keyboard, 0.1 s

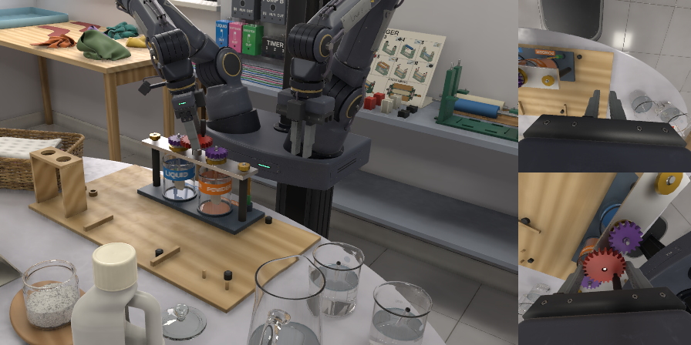R -130 459 1222, 26 97 1, -3 0 100, 76. L 108 413 1055, 0 100 0, 81 0 -59, 17. Base. Camera 1385, 2 41 91, 100 -5 0

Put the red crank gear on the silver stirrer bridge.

R> f1 x10
